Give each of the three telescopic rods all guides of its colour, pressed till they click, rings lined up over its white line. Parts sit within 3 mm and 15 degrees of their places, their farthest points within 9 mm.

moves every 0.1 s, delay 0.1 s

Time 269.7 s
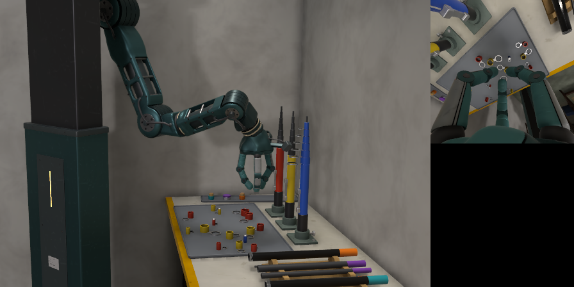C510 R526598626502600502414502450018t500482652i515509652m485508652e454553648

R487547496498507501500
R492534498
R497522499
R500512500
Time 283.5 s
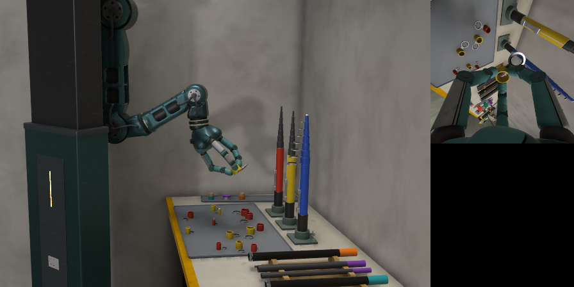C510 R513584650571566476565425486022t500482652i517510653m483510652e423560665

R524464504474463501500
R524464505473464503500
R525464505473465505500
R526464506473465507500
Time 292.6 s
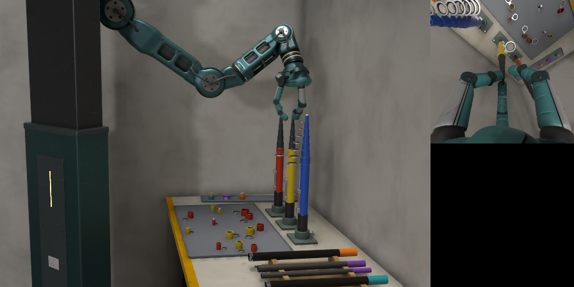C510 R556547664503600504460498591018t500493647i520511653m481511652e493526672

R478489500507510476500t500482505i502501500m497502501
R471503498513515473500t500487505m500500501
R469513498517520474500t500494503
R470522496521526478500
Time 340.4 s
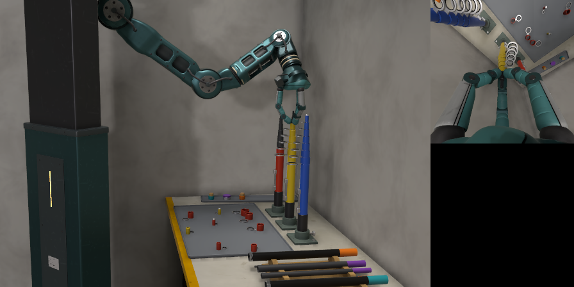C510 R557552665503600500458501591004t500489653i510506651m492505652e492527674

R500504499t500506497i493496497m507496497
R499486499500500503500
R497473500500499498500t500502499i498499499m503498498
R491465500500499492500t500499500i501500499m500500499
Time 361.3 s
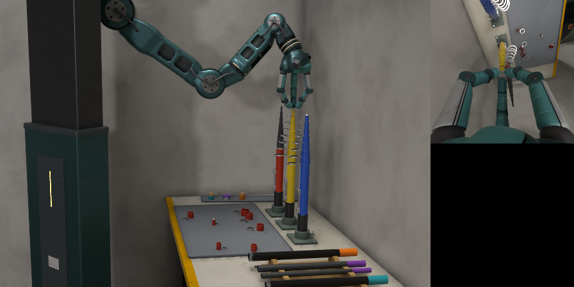C510 R557540665500600500419500558011t500486652i512507653m487507652e493526671

Rt500505500i495497500m504497500
Rt500505500i495497500m504497500
Rt500505500i495497500m504497500
Rt500505500m505497500
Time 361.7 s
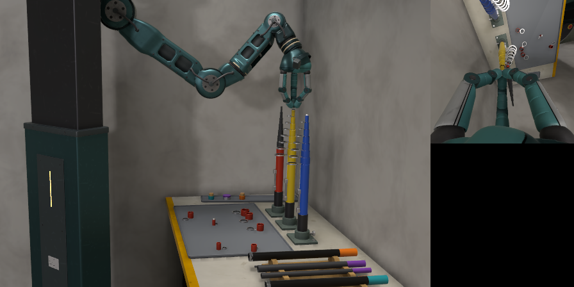C510 R557540665500600500419500558001t500491653i507504653m491505653e493526671

R500502500t500503498i495497497m504498498
R500505500t500504498i494496496m505497497
R500508500t500505498i494497497m505497497
R500510501i494497497
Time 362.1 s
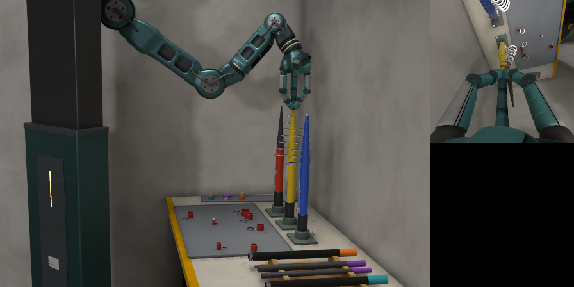C510 R557541665500600500419500558000t500492653i506504654m493504653e493526671

R500514501i493496497
R500519500
R500522500
R501524501
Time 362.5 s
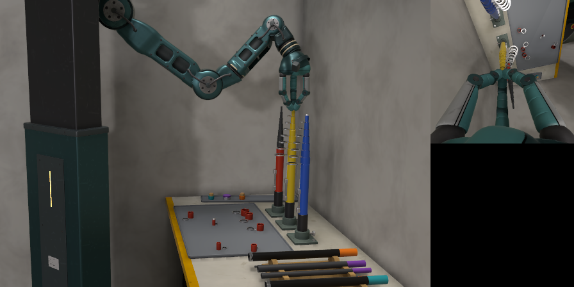C510 R557542665502600500419502558000t500493653i506503653m493504652e492527671

R501524501
hold
hold
R500505500t500507496i491495495m508495496
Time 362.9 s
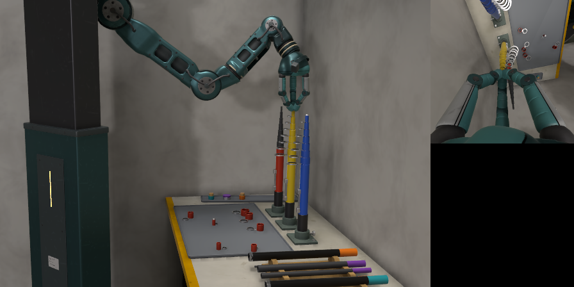C510 R557542665503600500419503558000t500493653i505503653m493504652e492528671

R495489499499500502500t500505497i492496496m507496497
R481488497497501498500t500502499i498499499m502499499
R463496497496502495500t500497500i503502500m497501500
R452517503496499495500t500493500i507504500m493504500
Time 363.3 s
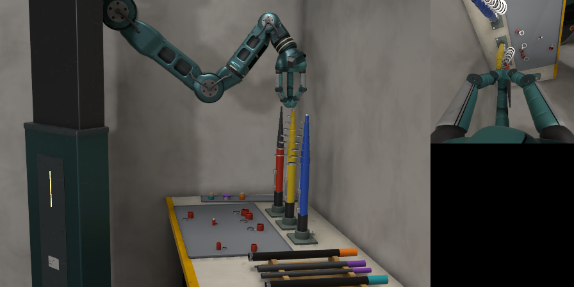C510 R552539664504600498419504559000t500492653i506503653m493504653e491529671

R452538510497494496500t500488499i511506499m489506499
R461553516498490498500t500485500i514508500m485508500
R471560520499487500500t500486500i513508500m487508500
R479563521499484501500t500491500m492504500
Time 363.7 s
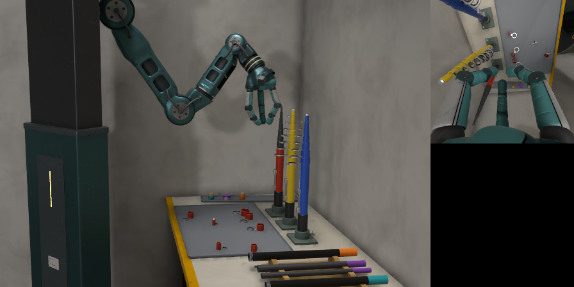C510 R533556668510599494414512550025t500479653i517510653m481511652e470547673

R483565522500482503500
R486566522501482504500
R490566522502482504500
R493567522502483504500
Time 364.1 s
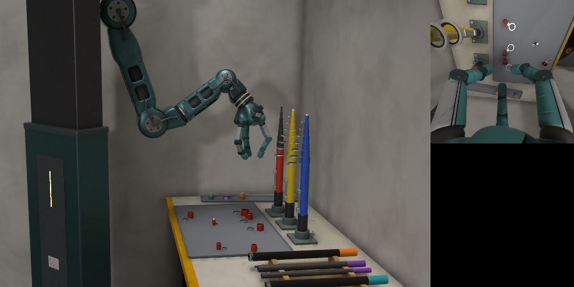C510 R526585678506600496404507526038t500472653i524514653m476514652e449556671

R496566521502484504500
R497559517502486503500
R498550513501490502500
R499537507501494501500
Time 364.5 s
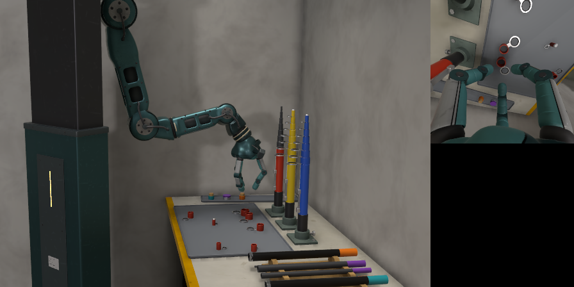C510 R524612686501600499400501503038t500472653i524514653m476514652e442558670

R501524503
R501513500
R501506500
hold
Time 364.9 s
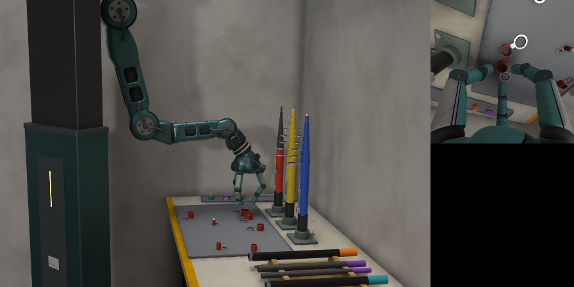C510 R523622688500600500400500500038t500472653i524514653m476514652e442558670

hold
R500500500
hold
R500501500
R500504500
R500508500
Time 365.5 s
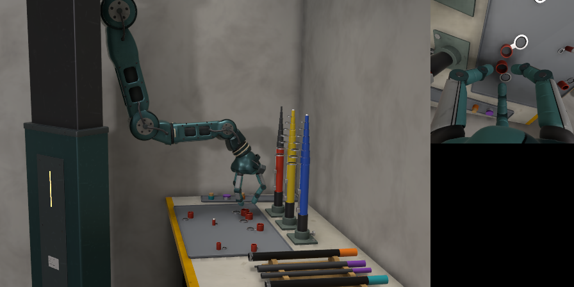C510 R524622688500600500400500500038t500472653i524514653m476514652e442558670

R500514500
R500517500t500503500i497498500m502499501
R500515500t500506500i495497500m504498501
R500511500m504498500
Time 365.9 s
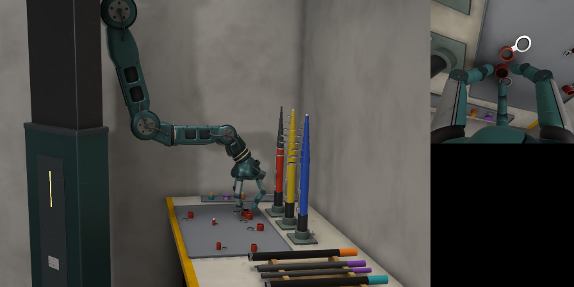C510 R524627688500600500400500500038t500473653i523514653m476514652e443558670

Rt500505500i496498500m505497500
Rt500504499i495497498m506497498
Rt500501500i498499500m502499500
Rt500503499i496498499m503498499
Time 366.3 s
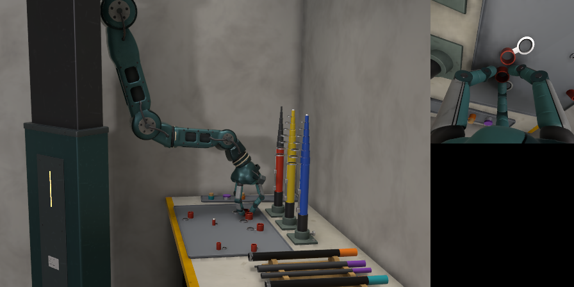C510 R524630688500600500400500500026t500479653i518510653m481511653e444558670

R500499500t500506498i493496497m507496497
R500493500t500509496i489493494m511494494
R500485500501502500500
R500473499507510500500
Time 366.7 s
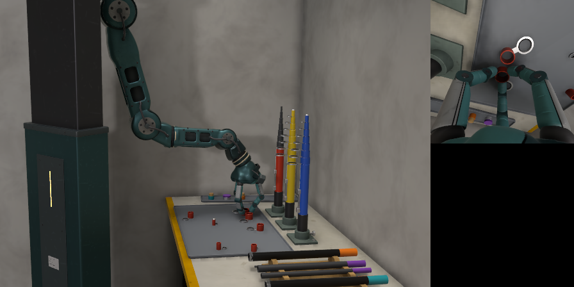C510 R524629688500600500400500500022t500481652i517510652m482510652e443558670

R501465498514519499500
R502464499521528499500
R502467498526535499500
R503470498528538499500
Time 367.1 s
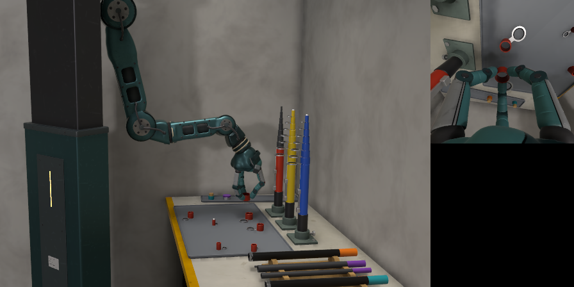C510 R524615688504598519404499527022t500481652i516509652m483510652e440559668

R502472499529539500500
R502473500530538500500
R502474500530538500500
R502474501530537501500
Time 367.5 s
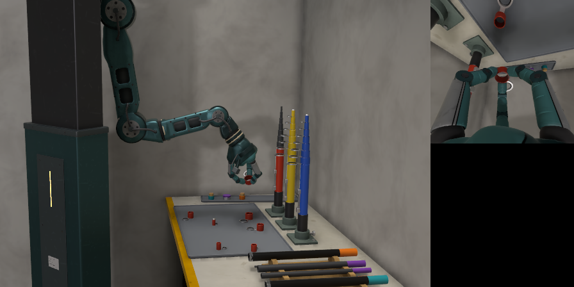C510 R526602688526582551433477571022t500481652i516509652m483510652e433560666

R503474501530537502500
R503474501531537502500
R503474501531536503500
R504473501532535504500
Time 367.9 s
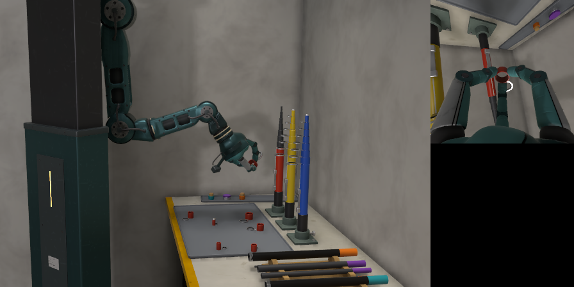C510 R527590689557556560477441578022t500481652i516509652m483510652e426560665

R505473502532535504500
R505473502532534505500
R505473502533533507500
R506472502533533508500
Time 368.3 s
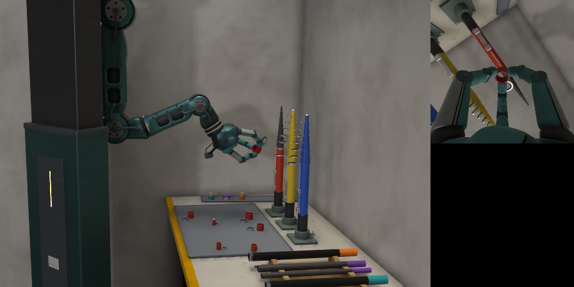C510 R530578689583535544515411543022t500481652i516509652m483510652e422560665

R506472502532533508500
R507472501532533509500
R508471501532532510500
R508471502532532511500
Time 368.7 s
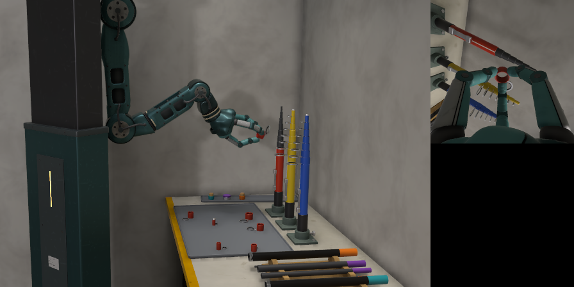C510 R533565689594532515534407484022t500481652i516509652m483510652e427560665

R508471502532532512500
R509471501531531513500
R510471501531531514500
R511471502531532516500
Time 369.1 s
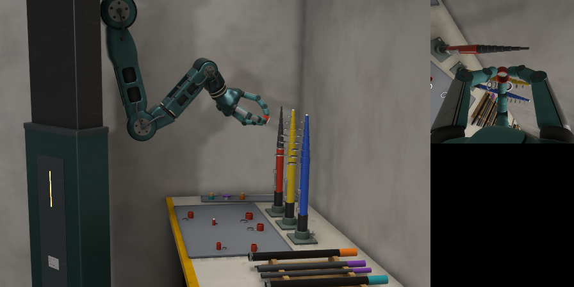C510 R536553689587548490528435430022t500481652i516509652m483510652e443558670

R511472503530532517500
R513474503528532519500
R515476504528532521500
R518479506526531523500
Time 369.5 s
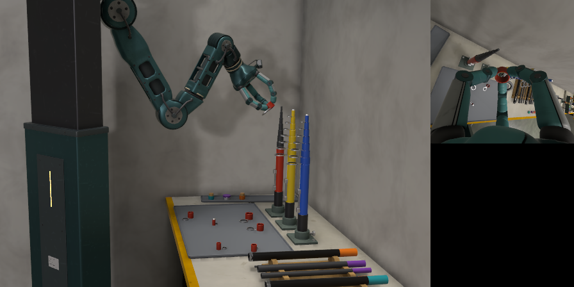C510 R540542690563575480497477403022t500481652i516509652m483510652e467548675

R520483508523530525500
R522490509520528528500
R521497510517524528500
R515504507511516520500
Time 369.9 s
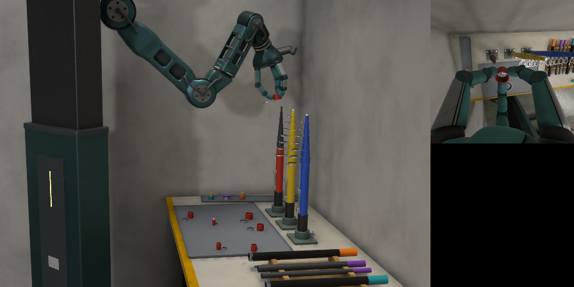C510 R548535694522597490457501410022t500481652i516509652m483510652e488531676

R508508504506509511500m509494496
R502508502503504504500
R499505500
hold
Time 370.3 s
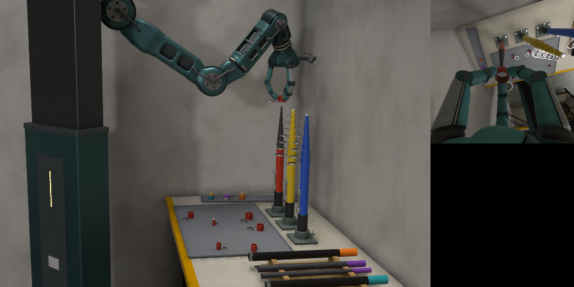C510 R552537696500600500442500418022t500481652i516509652m483510652e494524675

hold
R501500500500500500500
hold
hold
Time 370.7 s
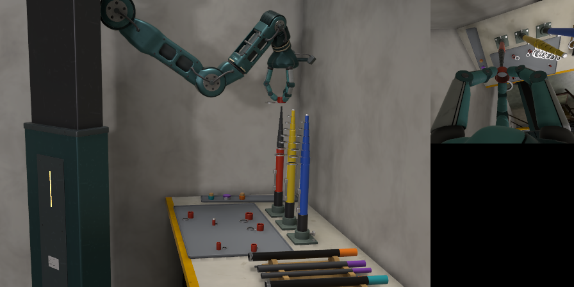C510 R552538696500600500442500418022t500481652i516509652m482510652e493525675

R499504501i491495496m508494497
R500509502t500505498i493496497m506496498
R500517501t500504498i495497498m504496498
R500525500t500503499i497498499m503497499
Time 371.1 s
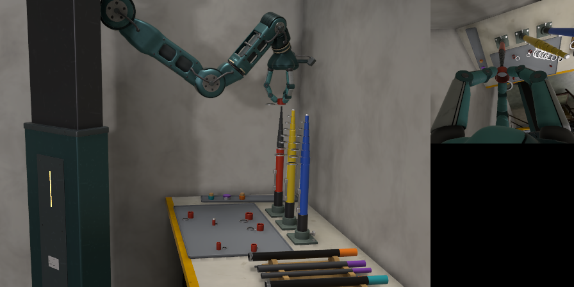C510 R552540696500600500442500418022t500481652i516510652m482510652e493526675

R500532500t500503499m502498499
R500535500m502497499
R500537500t500503499m502498499
R500536500501500500500i497499499m502498499
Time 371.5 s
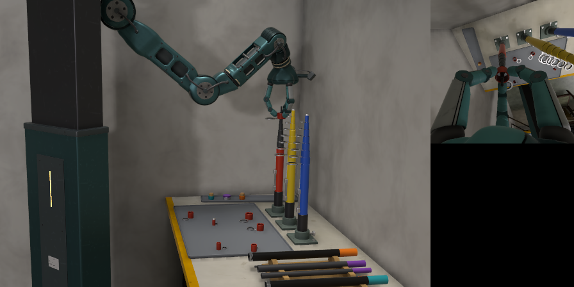C510 R552553696500600500442500418023t500480652i517510652m482511653e488532674

R500528499505500502500t500502499m502498499
R501518498509500504500m502498499
R502510497513500506500i498499499m502498499
R502507496516500507500m502498499
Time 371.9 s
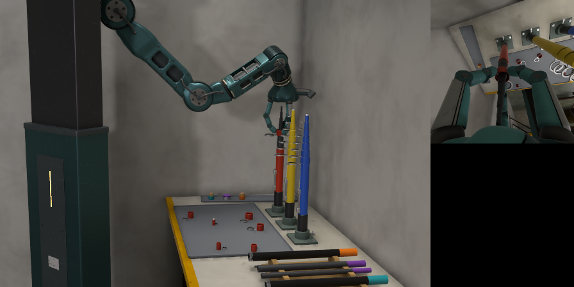C510 R552565696497600507442504418024t500480652i517510653m482511653e484536671

R501505496517500508500m502498499
R501506496517500507500m502498499
R501507497514501506500m502498499
R501509498510501505500m502498499
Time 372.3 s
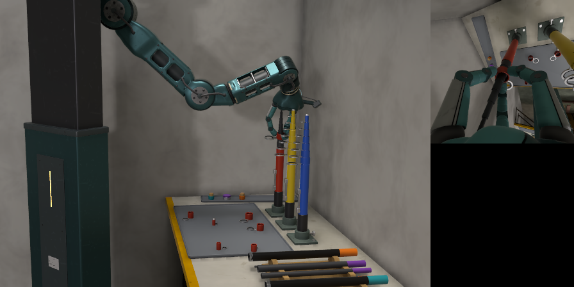C510 R552568696486594531441517421024t500480652i517510652m482511653e487534664

R501510499506500502500m502498498
R500512499m502498499
R499513500
R500510500t500502499i499500499m502498499
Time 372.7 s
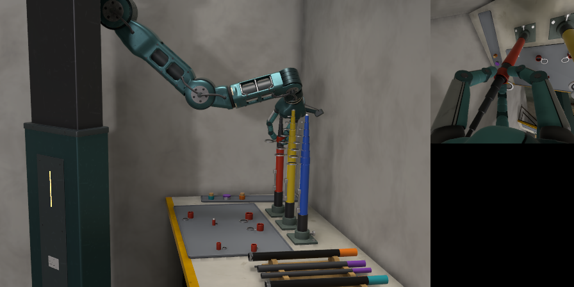C510 R552572695482590541440523423025t500480652i517510652m481511653e487534662

R500507500t500501500i499500500m501499500
R500505501500500501500t500499500i501500500m499500500
R499502501501500501500t500499500i502501501m499501500
R499499501t500498499i502501500m498501499
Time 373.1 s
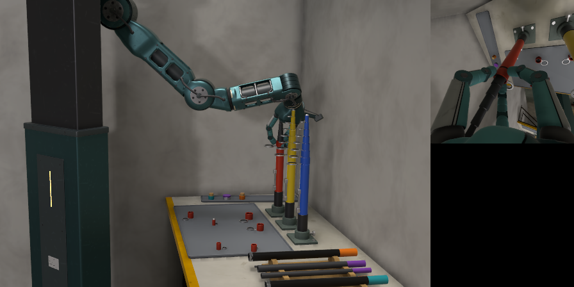C510 R552575695482590540440522423026t500479653i517510652m480512653e487534662

R499497501501500501500t500498500i502501500m498501500
R499495501502500501500t500495500i506503500m495503500
R499492501t500495500i506503500m497502500
R500489500500500500500t500496500
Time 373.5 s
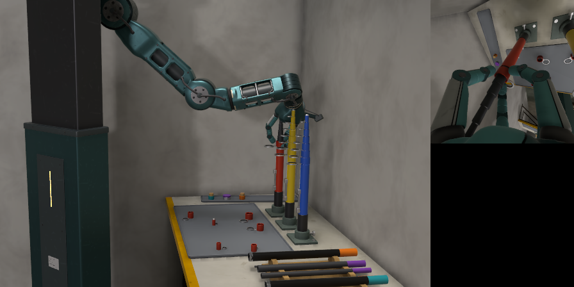C510 R552574696481588542439523424032t500476652i520512652m478513653e487534662

R501490499498500499500i502501500
R501493498496500498500t500503500i498499500m503498500
R501496498t500504500i496498500m504497500
R500497499498500499500t500504500
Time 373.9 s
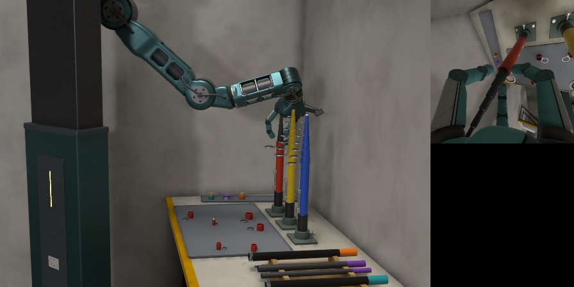C510 R552570695482590540440522423038t500473652i524514652m476514652e487534662

R500498499t500504500i496498500m505497500
R500499500t500504500i496498500m504497500
Rt500504500i496498500m504497500
Rt500504500i496498500m505497500
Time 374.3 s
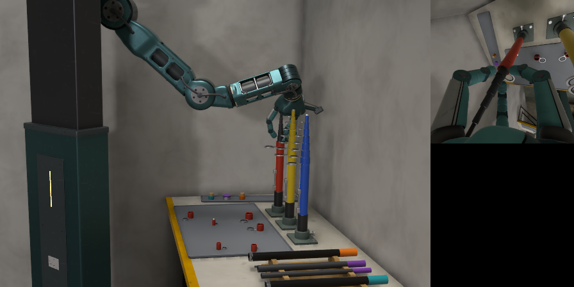C510 R552569695483591538440521423027t500478652i520511652m481511653e487534662

Rt500504500i496498500m505497500
Rt500504500i496498500m500500499
Rt500499500i496498500m500500499
Ri496498500
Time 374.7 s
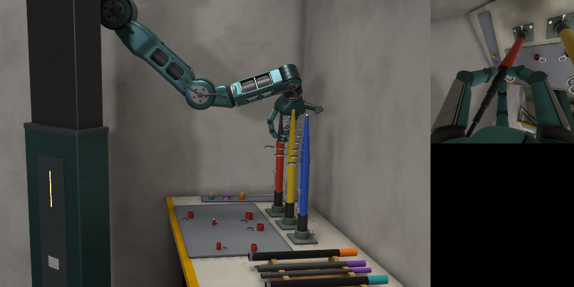C510 R552569695483591538440521423019t500482653i515509652m484509653e487533662

R500501500i496498500
R500502500i496498500
R500502500i499500500
R500503500t500503499i497498498m505497498
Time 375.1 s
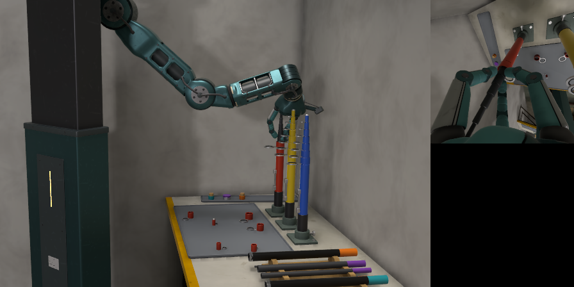C510 R553569695483591538440521423018t500480652i512507653m483510653e487533662

R500504501500499500500t500504499
R500504501500495500500i497498498
R500504501500491500500
R500507501
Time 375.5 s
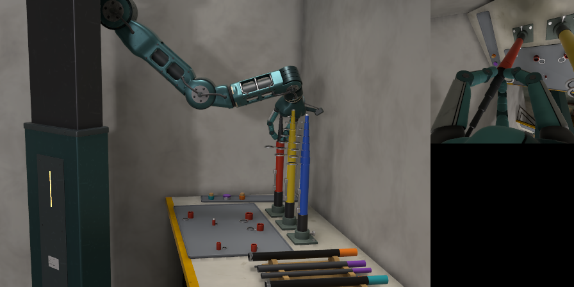C510 R553570695482591538442521421016t500481652i510506651m484509652e488533662

R500510501i500500501
R499513502500499501500t500504498i502501502
R499517503
R498520504i506503504m504496498
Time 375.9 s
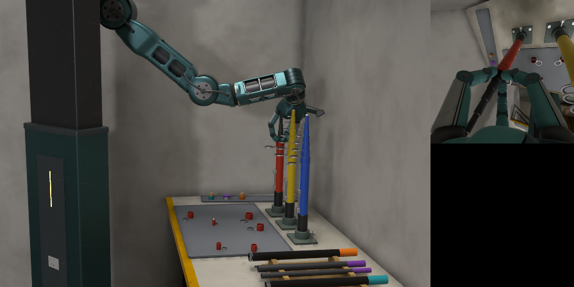C510 R553572694480591537447522418012t500481653i505503648m484509652e490530662

R497521505t500503499i505503504
R497520506
R496520507
hold
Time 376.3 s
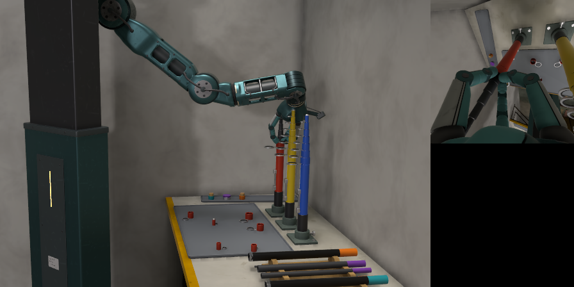C510 R553574693480590538447523418010t500481652i502501645m483510652e491529661

hold
R496502508t500506498i504502505m508495497
R496486508497500500500t500504499i503502504m506496498
R496477508491500496500t500501499i500500499m501499499
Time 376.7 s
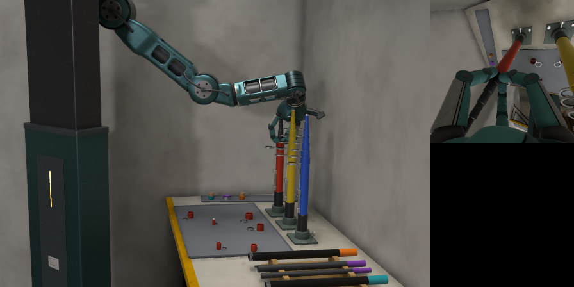C510 R553573693480591537447522418011t500481652i503502646m484509652e490530662

R496469508484500491500t500499500i496498496m498501500
R494456508479500488500t500497500i495497495m499501499
R493446508478500487500i497498497m498501500
R492443507483499488500t500496500m497502500
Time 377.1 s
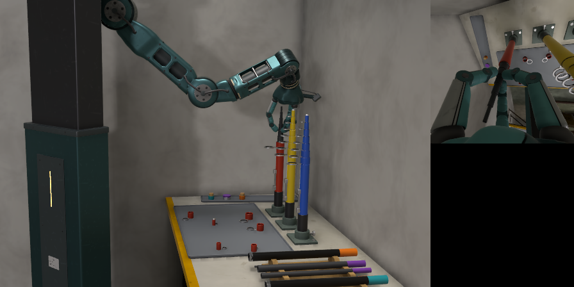C510 R552561695491598517449510415015t500481652i507504648m483510652e488532668

R488449505491499488500t500494500i503502498m495503500
R477472501497497486500t500495500i510506501m496502500
R465498497501496484500i513508503
R459525493502496487500i511507505
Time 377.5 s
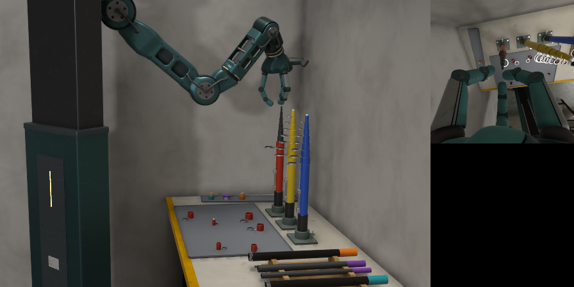C510 R547541696511599501452506413024t500475652i510506647m478512652e487533674

R461543490502498492500i507504504
R468554488
R475560488500501502500
R481563488499502506500
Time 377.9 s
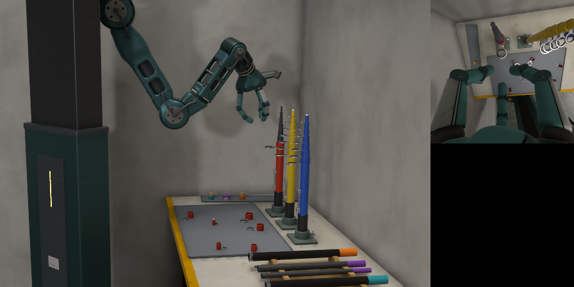C510 R531557692525597505456515411034t500474652i521512652m478513652e463551669

R484564487498504507500
R488564487497507507500
R493564487497509507500
R499564486498512508500
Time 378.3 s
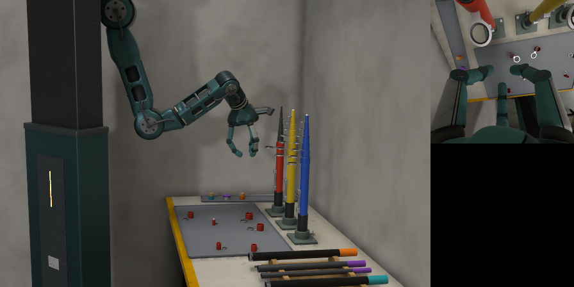C510 R524585687515599501449509414035t500474652i522513652m478513652e446557667

R504561486499516508500
R509552487501517507500
R511542488503515505500
R508529493503510503500
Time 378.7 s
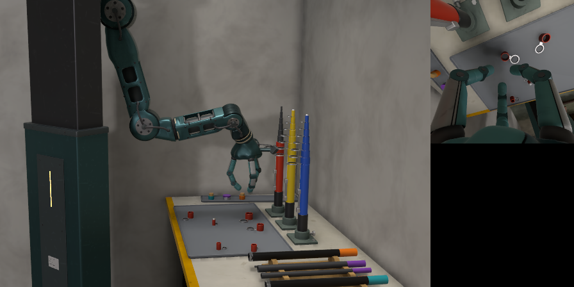C510 R525612681503600498432500427035t500474652i522513652m478513652e445558666

R503519498
R501511500
R500505500
R500502500
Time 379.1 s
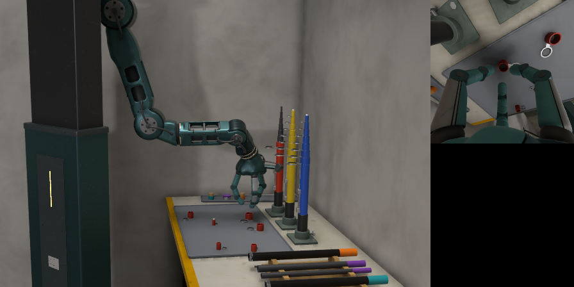C510 R527621679499600500425500433035t500474652i522513652m478513652e448557665

hold
hold
hold
R500503500
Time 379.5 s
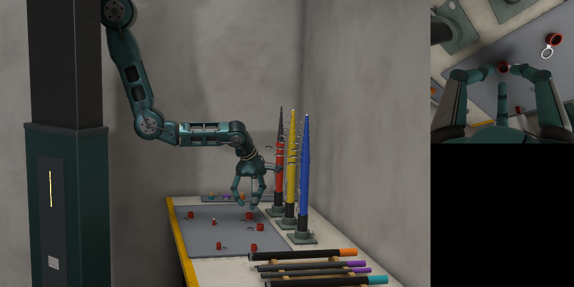C510 R527622679500600500425500433035t500474652i522513652m478513652e448557666

R500508500
R500514500
R500518500500501500500t500502500i498499500m501499500
R500515500t500504500i496498500m503498500
